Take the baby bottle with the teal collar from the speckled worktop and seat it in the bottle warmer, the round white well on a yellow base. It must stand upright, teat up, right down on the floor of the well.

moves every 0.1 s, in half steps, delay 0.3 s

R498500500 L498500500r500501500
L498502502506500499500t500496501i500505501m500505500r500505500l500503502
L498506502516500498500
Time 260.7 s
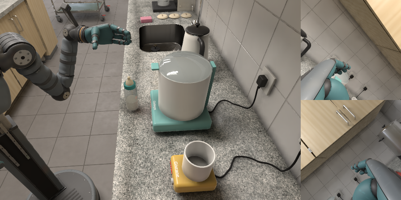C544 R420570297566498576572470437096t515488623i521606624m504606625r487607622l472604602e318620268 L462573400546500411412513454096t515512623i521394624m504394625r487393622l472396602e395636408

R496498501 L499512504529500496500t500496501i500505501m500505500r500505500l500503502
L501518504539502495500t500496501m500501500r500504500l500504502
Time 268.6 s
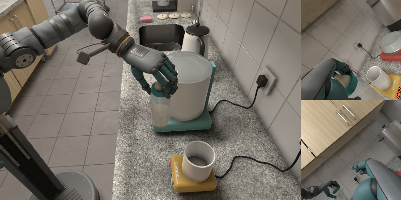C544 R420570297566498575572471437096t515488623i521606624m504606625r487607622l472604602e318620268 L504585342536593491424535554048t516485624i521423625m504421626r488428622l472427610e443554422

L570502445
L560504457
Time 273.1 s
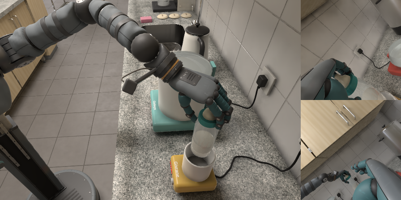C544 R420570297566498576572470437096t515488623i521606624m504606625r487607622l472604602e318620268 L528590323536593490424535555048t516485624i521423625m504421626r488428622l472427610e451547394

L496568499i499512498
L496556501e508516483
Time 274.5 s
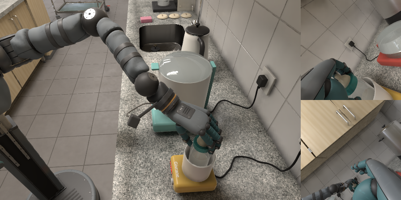C544 R419570297566498576572471437096t515488623i521606624m504606625r487607622l472604602e318620268 L528613322536593490424535555048t516485624i521423625m504421626r488428622l472427610e454555392

L498494502t500501500i500499500m500499500r500499500l500499500
Lt500501500i500499500r500498500l500498500
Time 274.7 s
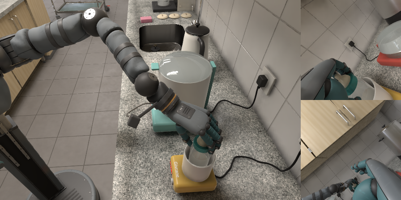C544 R419570297566498576572471437096t515488623i521606624m504606625r487607622l472604602e318620268 L528613322536593490424535555048t516485624i521423625m504421626r488428622l472427610e454555392

L496492501t500501500i500498500m500498500r500497500l500497500
L496490501t500502500i500498500m500497500r500497500l500497500
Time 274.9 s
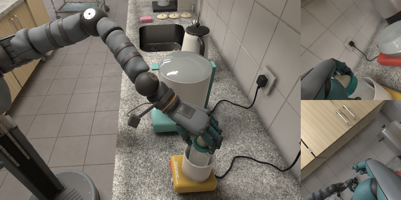C544 R420570297566498575572471437096t515488623i521606624m504606625r487607622l472604602e318620268 L528613322536593490424535555050t516487625i521422625m504421626r488428622l472427610e454554392

L496482501t500505500i500494500m500494500r500493500l500493500
L494472501t500509500i500489500m500490500r500485500l500484499
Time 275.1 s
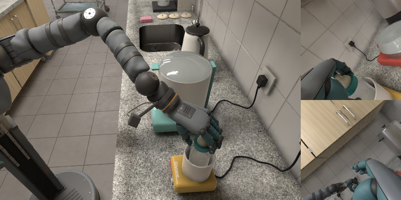C544 R420570297566498575572470437096t515488623i521606624m504606625r487607622l472604602e318620268 L528612322536593490424535555052t516488624i521421625m504420626r488426622l472425610e454554392

L490454503t500513500i500485500m500486500r500482501l500481497
L483438506t499511500i500488500r500484500l500486496
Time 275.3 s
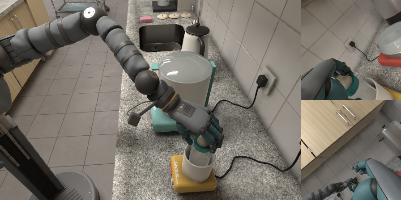C544 R420570297566498575572470437096t515488623i521606624m504606625r487607622l472604602e318620268 L528611323536593490424535555056t516489624i521419626m504417626r488424622l472422610e454553392

L470426512
L455424518r500496499
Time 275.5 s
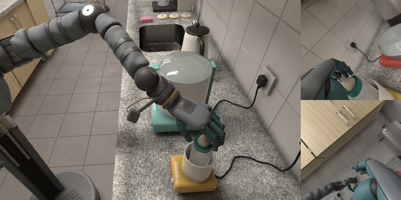C544 R420570297566498576572470437096t515488623i521606624m504606625r487607622l472604602e318620268 L528606323536593490424535555071t516496625i521410626m504410626r488412622l472409608e453551393

L442430525
L434442530
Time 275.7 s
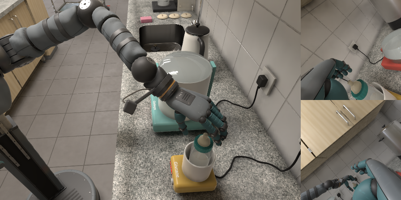C544 R420570297565498576572471437096t515488623i521606624m504606625r487607622l472604602e318620268 L525598324536593490424535555084t515503625i521404626m504404626r488404622l472403606e451547396

L440460526
L455476518
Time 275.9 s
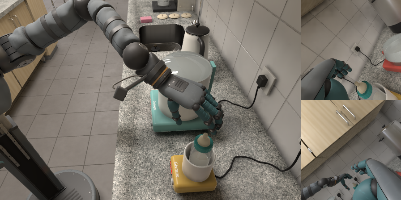C544 R419570297565498576572470437096t515488623i521606624m504606625r487607622l472604602e318620268 L519590326536593490424536555085t515503624i521403626m504404626r488403622l472402606e448544402

L475488509
hold
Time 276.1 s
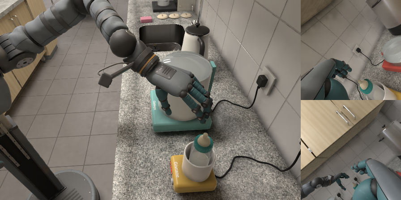C544 R419570297565498576572470437096t515488623i521606624m504606625r487607622l472604602e318620268 L513586330537593490424536555085t515503624i521403626m504404626r488403621l472402606e446543408

hold
hold
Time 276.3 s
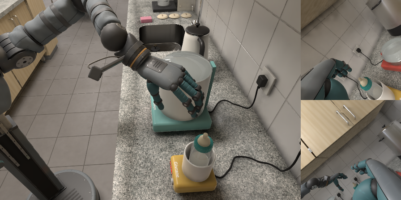C544 R420570297566498576572471437096t515488623i521606624m504606625r487607622l472604602e318620268 L510584331536593490424536555085t515503624i521403626m504404626r488403621l472402606e445543410

hold
hold
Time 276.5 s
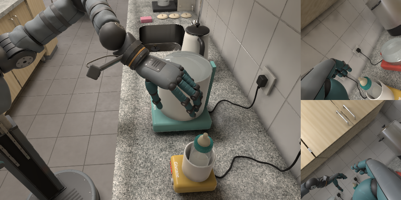C544 R420570297566498575572471437096t515488623i521606624m504606625r487607622l472604602e318620268 L510584331536593490424535555085t515503624i521403626m504404626r488403621l472402606e445543410

hold
hold
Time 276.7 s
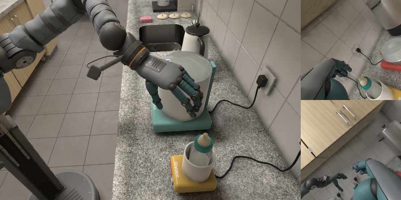C544 R420570297566498575572471437096t515488623i521606624m504606625r487607622l472604602e318620268 L510584331536593490424535555085t515503624i521403626m504404626r488403621l472402606e445543410

hold
hold
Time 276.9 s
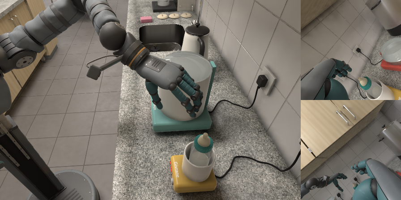C544 R420570297566498575572470437096t515488623i521606624m504606625r487607622l472604602e318620268 L510584331536593490424535555085t515503624i521403626m504404626r488403621l472402606e445543410

hold
hold
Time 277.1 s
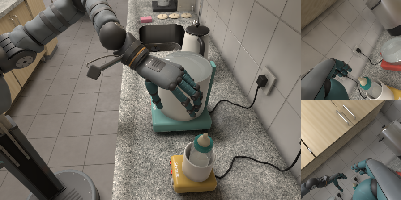C544 R420570297566498575572471437096t515488623i521606624m504606625r487607622l472604602e318620268 L510584331536593490424535555085t515503624i521403626m504404626r488403621l472402606e445543410

hold
hold
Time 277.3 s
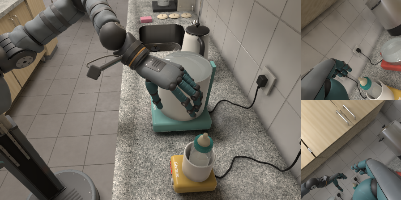C544 R420570297566498575572471437096t515488623i521606624m504606625r487607622l472604602e318620268 L510584331536593490424535555085t515503624i521403626m504404626r488403621l472402606e445543410

done
